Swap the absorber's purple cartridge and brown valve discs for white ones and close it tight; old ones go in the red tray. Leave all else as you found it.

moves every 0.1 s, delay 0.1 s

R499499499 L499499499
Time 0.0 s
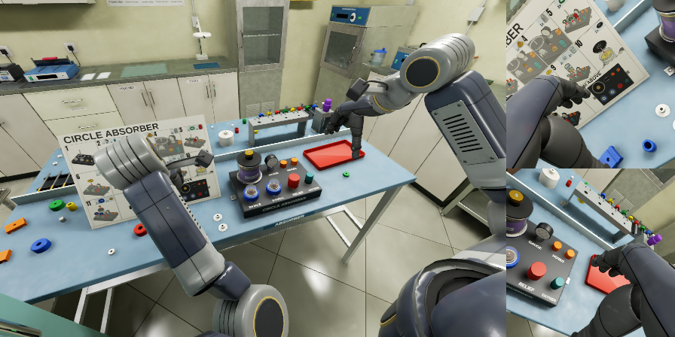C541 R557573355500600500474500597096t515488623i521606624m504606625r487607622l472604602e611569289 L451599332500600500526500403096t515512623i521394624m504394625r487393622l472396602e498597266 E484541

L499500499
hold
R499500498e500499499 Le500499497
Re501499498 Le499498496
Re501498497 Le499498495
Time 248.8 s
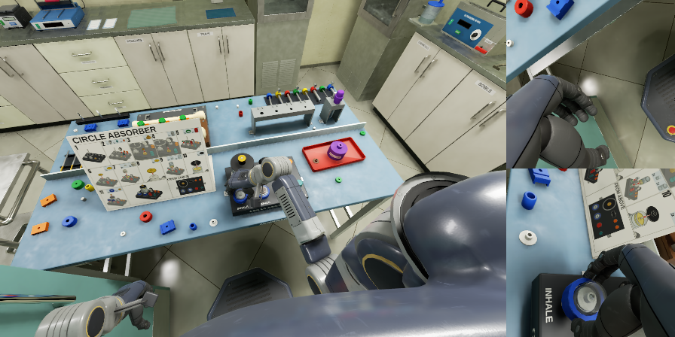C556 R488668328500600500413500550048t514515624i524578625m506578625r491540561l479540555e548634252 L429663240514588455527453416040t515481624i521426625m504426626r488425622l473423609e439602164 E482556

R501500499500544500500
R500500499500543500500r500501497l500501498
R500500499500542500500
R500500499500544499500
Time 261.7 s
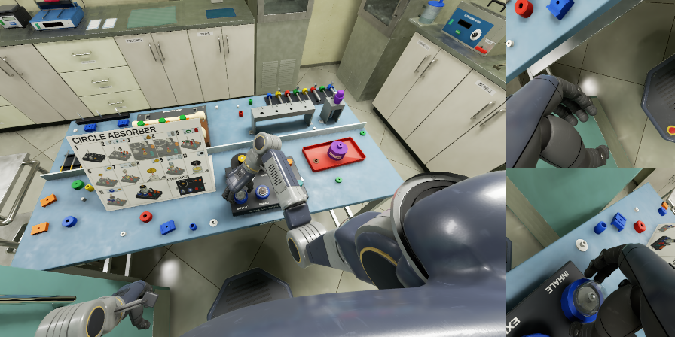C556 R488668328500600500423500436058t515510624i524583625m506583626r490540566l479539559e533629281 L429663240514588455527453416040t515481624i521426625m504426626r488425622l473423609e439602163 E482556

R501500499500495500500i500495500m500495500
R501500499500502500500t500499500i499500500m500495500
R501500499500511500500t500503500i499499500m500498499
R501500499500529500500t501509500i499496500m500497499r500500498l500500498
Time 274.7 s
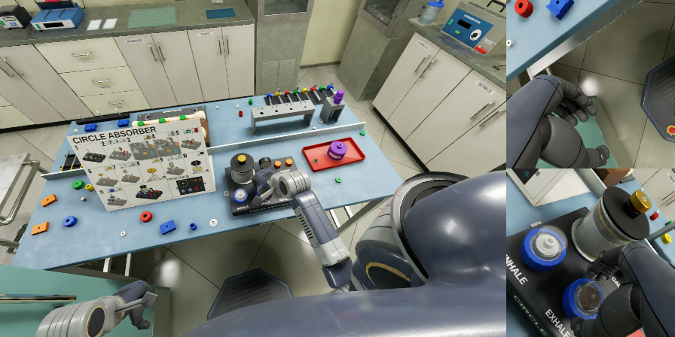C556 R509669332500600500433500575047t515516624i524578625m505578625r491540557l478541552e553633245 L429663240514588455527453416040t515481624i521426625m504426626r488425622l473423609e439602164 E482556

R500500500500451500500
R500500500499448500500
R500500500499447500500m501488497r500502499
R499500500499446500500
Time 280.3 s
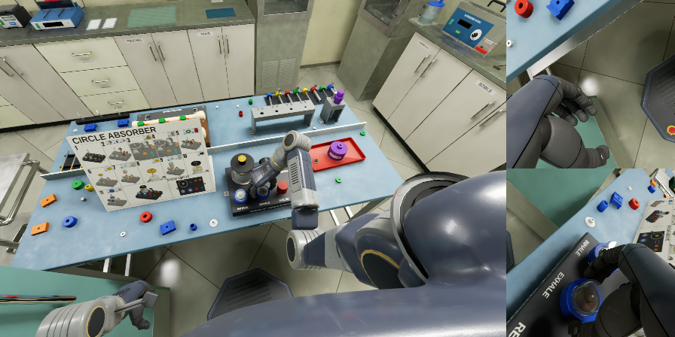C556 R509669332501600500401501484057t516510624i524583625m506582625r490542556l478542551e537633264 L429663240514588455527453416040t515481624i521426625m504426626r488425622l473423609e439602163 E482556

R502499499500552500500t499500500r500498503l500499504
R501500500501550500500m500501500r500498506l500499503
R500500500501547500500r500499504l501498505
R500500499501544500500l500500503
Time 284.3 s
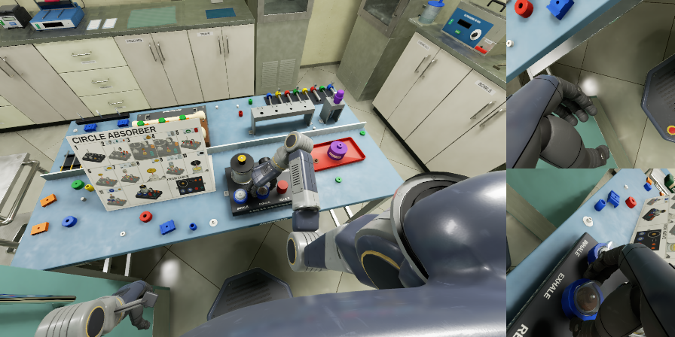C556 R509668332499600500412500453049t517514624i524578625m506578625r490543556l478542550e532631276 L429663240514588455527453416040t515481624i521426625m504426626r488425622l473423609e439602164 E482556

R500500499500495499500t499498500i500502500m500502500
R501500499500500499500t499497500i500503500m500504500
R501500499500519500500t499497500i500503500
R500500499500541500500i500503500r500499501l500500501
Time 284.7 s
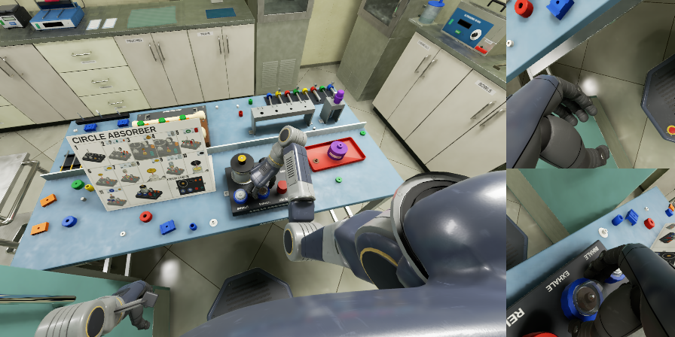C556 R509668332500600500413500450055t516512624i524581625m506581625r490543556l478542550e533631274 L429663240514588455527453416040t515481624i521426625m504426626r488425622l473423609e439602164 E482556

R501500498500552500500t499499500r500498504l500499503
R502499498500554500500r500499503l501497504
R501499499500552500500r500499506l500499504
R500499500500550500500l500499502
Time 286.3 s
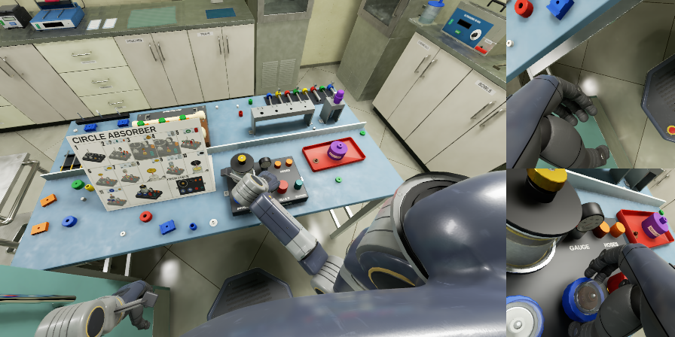C556 R509668332499600501570500571058t515510624i524583625m506583625r490540566l478539559e542634260 L429663240514588455527453416040t515481624i521426625m504426626r488425622l473423609e439602164 E482556

R500499500499524499500
R501500499499506500500t500505500i500495500
R502500498499499501500t499504500i500499500m500501500
R502500498499490501500t500503500i500498500m500498500
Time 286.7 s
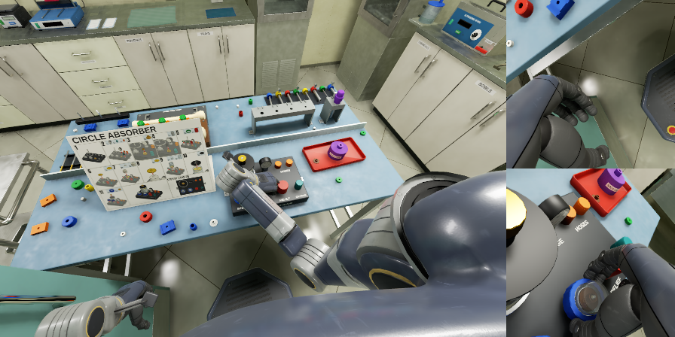C556 R509668332500600500589500546051t516514625i524579625m506580625r490540566l478539559e537633263 L429663240514588455527453416040t515481624i521426625m504426626r488425622l473423609e439602163 E482556

R501501499500470500500t500508499i499496499m500495499r500501498l501500498
R501500499500454500500t500513498i499493499m500493499r500500497
R501500499500448500500r500500497l501500497
R501500499500447500500t500513498i499493499m500493499r500500497
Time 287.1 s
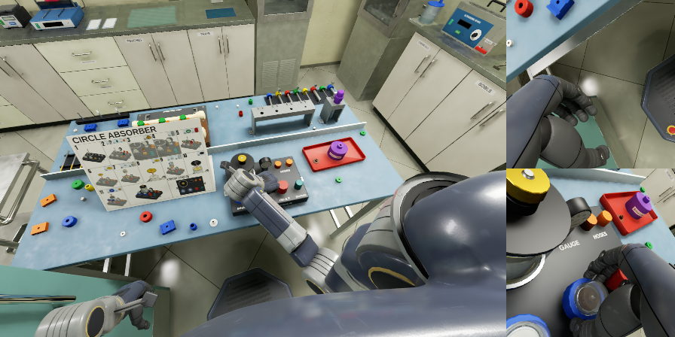C556 R509668332500600499556500583048t516516624i524579625m506579625r490540564l479539557e549634253 L429663240514588455527453416040t515481624i521426625m504426626r488425622l473423609e439602164 E482556

R501500499500448500500r500500497l500500498
R501500499500450501500r500500497l500500498e522493478
R501500500501454501500
R501500500501458501500r500501497l500501498
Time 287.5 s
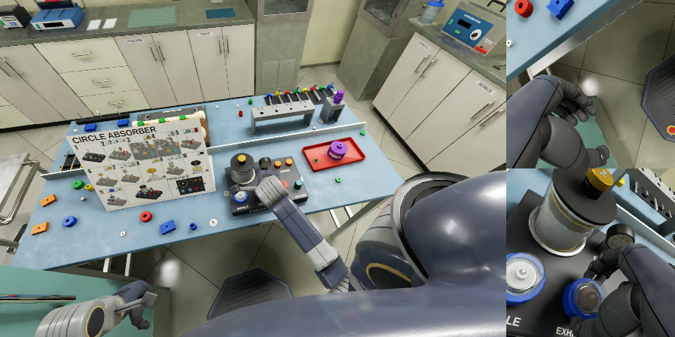C556 R509668332501600499483501599048t516516624i524579625m506579625r490540560l479539555e558632243 L429663240514588455527453416040t515481624i521426625m504426626r488425622l473423609e439602164 E482556

R501499500500459501500
R501500500500458500500t499513499i500493500r500501498l500501498
R501500500500457500500
R501500500500454500500r499501498l500501498
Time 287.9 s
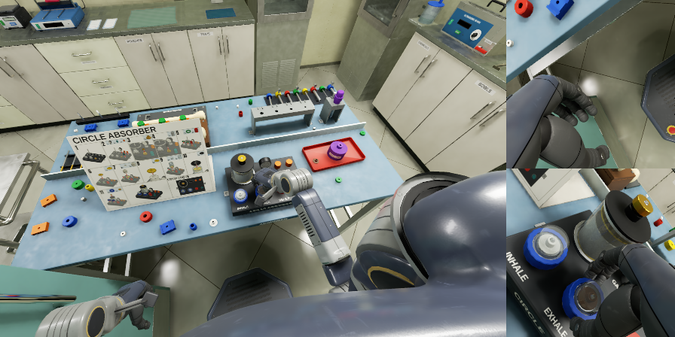C556 R509668332501600500429500570048t516516625i524578625m506579625r490541558l479541552e552633246 L429663240514588455527453416040t515481624i521426625m504426626r488425622l473423609e439602164 E482556

R500500500499450500500
R500500500499448500500
R500500500499447501500
R500500500499446500500
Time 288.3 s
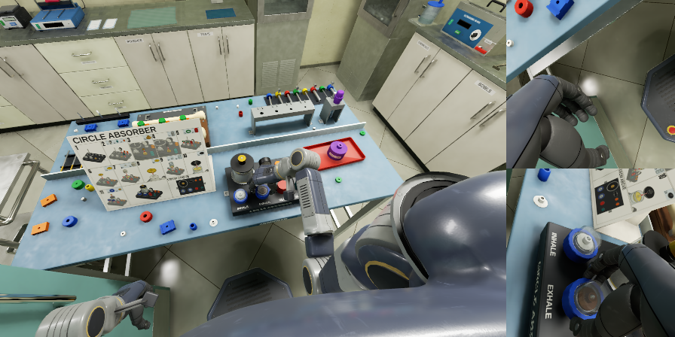C556 R509668332500600501400500504048t516515625i524578626m506579625r490542556l478541551e536633264 L429663240514588455527453416040t515481624i521426625m504426626r488425622l473423609e439602164 E482556

R500500500499450500500t499510498i499495499m500495499r500501500
R500499500499468500500t500503500i500498500m500498500
R500499500499486500500t500499500i500501500m500501500r500499500
Rt499498500i500502500m500502500r500499500
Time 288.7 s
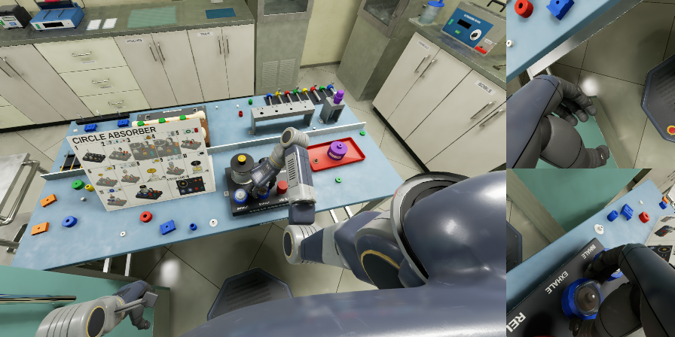C556 R509668332500600500415500448050t517514625i524579626m506579625r490542556l478541551e531630276 L429663240514588455527453416040t515481624i521426625m504426626r488425622l473423609e439602163 E482556

R501500499500502499500t499497500i500503500m500504500
R500500499500521499500t499497500i500504500m500504500
R500500498500542500500t500497500m500502500l500500501
R501499498500552500500t499498500r500498503l501498503
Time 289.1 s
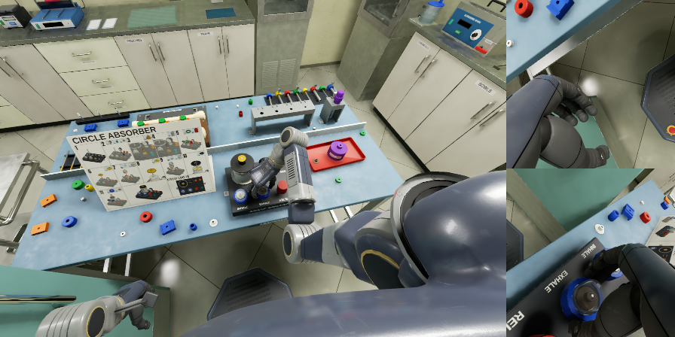C556 R509668332501600500406501466057t516511625i524582626m506583625r490541556l478541551e534632269 L429663240514588455527453416040t515481624i521426625m504426626r488425622l473423609e439602163 E482556

R502499498500554500500t499500500r500499506l501498505
R501499499500553501500i499500500l500499503
R500500500501551501500r500500503l500500505
R500500500501547500500r500500502
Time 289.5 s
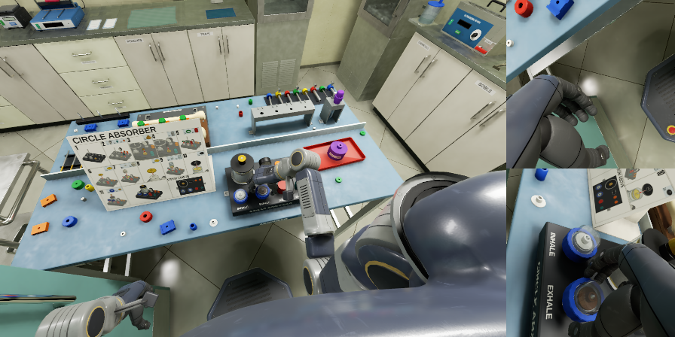C556 R509668332500600499410501544058t515510625i524583626m506583625r490540562l478540555e548634249 L429663240514588455527453416040t515481624i521426625m504426626r488425622l473423609e439602164 E482556

R500500499500544500500r500500502l501499503
R499500499500542500500r500500502l501500501
R499500499501541500500r500500502l501500501
R499500499501542500500r500500502l500500501
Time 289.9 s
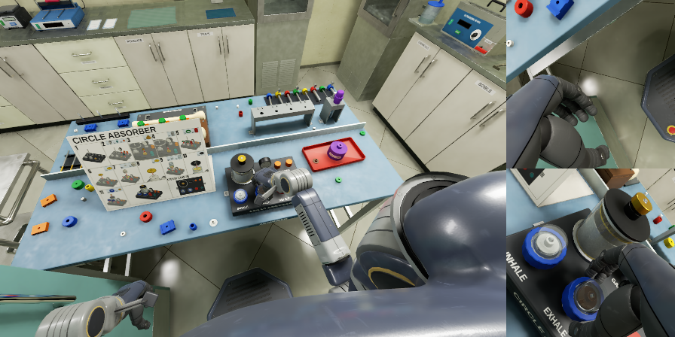C556 R509668332501600499455501589058t515510625i523583626m506583625r490540564l479539559e558632243 L429663240514588455527453416040t515481624i521426625m504426626r488425622l473423609e439602164 E482556

R500499500500544501500
R501499501500547500500
R501500501500551500500
R501500501501553500500
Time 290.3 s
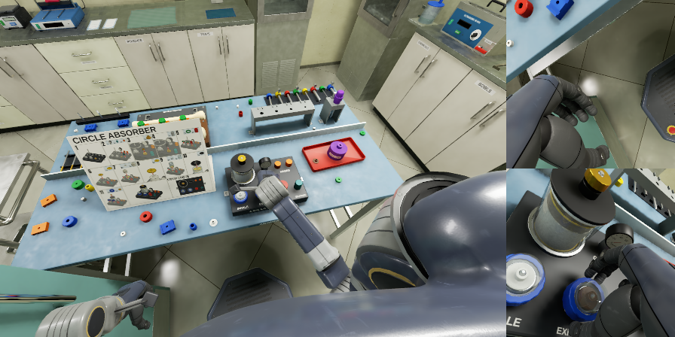C556 R509668332500600499521501598058t515510625i523583626m506583625r490540566l478539560e552634249 L429663240514588455527453416040t515481624i521426625m504426626r488425622l473423609e439602164 E482556

R501499500500554499500
R500499500499555500500
R500499500499544500500t500504500i500495500m500495500
R501500499499522499500
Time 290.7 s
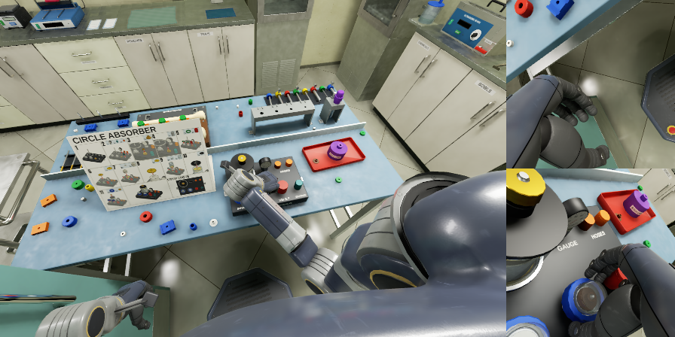C556 R509668332499600501584500554058t515510625i523583626m506583625r490540566l478539560e538634263 L429663240514588455527453416040t515481624i521426625m504426626r488425622l473423609e439602164 E482556

Rt500504500i500495500m500495500
Rt500504500i500499500m501500500
Rt500501500i500499500m500499500
Rt500506499i500497499m500497499r500500499l501500498
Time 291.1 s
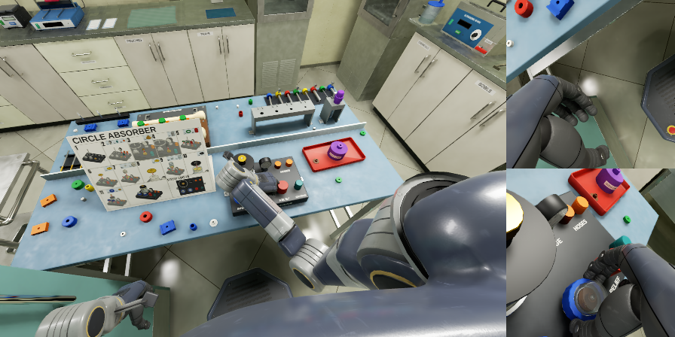C556 R509668332500600500590500544051t516514625i524579626m506580626r490540566l478539560e536633264 L429663240514588455527453416040t515481624i521426625m504426626r488425622l473423609e439602164 E482556

Rt500511498i499494499m500494498r500500497l501500497
R501500499500490501500t500512498i499493499m500493498
R501500499500468501500t500513498i499492499m500492499r500500497l501500497
R501499499500452500500r500500497
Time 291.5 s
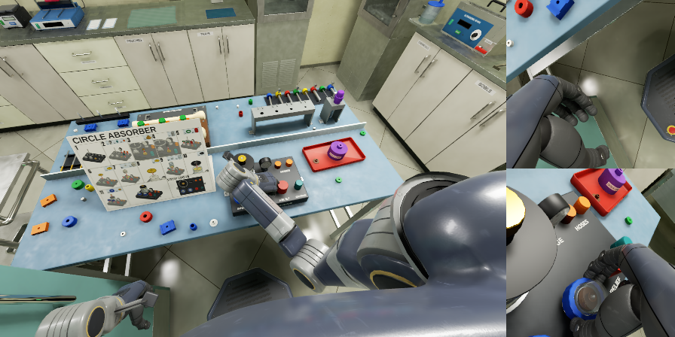C556 R509668332500600500583500555048t516515624i524578625m506579625r490540563l479539557e541634260 L429663240514588455527453416040t515481624i521426625m504426626r488425622l473423609e439602163 E482556

R501499499500447500500m500493499l501500498
R500500499500447501500r500500497l500500498
R500500499500448501500
R500500499500450501500r500501497l500500498e523494478
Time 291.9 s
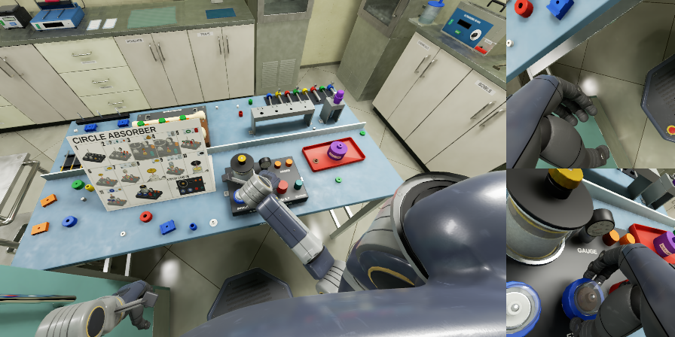C556 R509668332500600499520501598048t516515624i524578625m506578625r490540560l479539554e554633246 L429663240514588455527453416040t515481624i521426625m504426626r488425622l473423609e439602164 E482556

R501500499501454500500
R501500499501457500500
R501500499500459501500r499501499l500501499
R501500500499459501500
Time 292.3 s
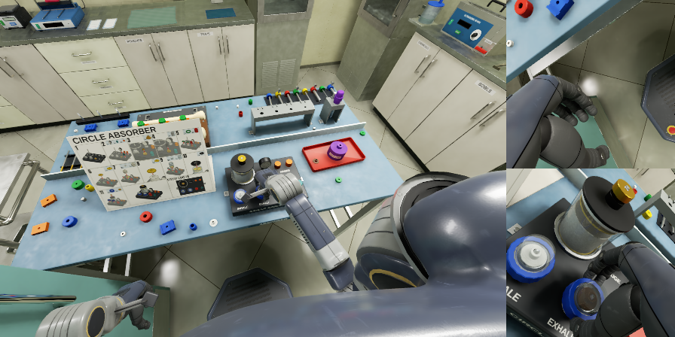C556 R509668332501600500454500589048t516515624i524578625m506578625r490540557l479539553e557632243 L429663240514588455527453416040t515481624i521426625m504426626r488425622l473423609e439602164 E482556

R501500500499458500500
R501500500500454500500r500502499l500501499
R500500500499450501500
R500500500499448501500
